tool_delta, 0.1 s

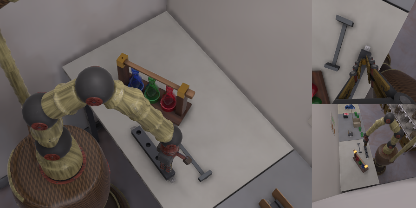R 70 1676 656, 0 100 0, -51 0 -86, 14. Base. Camera 1756, 1 87 49, 100 -1 0

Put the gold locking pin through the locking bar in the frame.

R493495476500500500494 B500500500
